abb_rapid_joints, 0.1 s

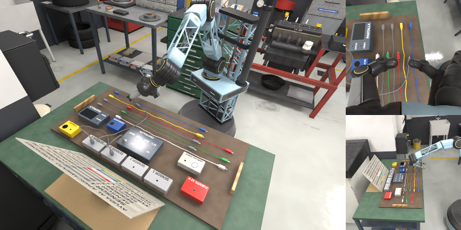R joints -14 30 19 84 -53 81 -152, 778 157 107, 28 -62 -73, -94 -34 -7, 24, tips 0 -25 158, 30 125 157, 0 22 160, -30 122 159. Torso joints 240. Base. Camera 1082 889 704, -44 -58 -68, -83 56 5
MoveAbsJ [-14.2,29.9,19.0,83.7,-52.9,81.0,-151.8], vmax, fine, tool0;
g_MoveTo 23.6;
Set_thumb [0.0,-24.8,157.6];
Set_index [30.3,124.7,157.1];
Set_middle [0.0,22.1,160.1];
Set_ring [-30.3,122.2,159.2];
Set_torso [240.4];
Set_base [0.0,0.0,0.0];

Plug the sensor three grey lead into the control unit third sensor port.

MoveAbsJ [-14.9,30.9,18.0,88.4,-55.2,80.2,-150.4], vmax, fine, tool0;
g_MoveTo 23.4;
Set_thumb [0.0,-24.9,157.9];
Set_index [30.3,124.6,157.2];
Set_middle [0.0,22.0,160.2];
Set_ring [-30.3,125.4,156.1];
Set_base [-0.2,0.0,0.0];
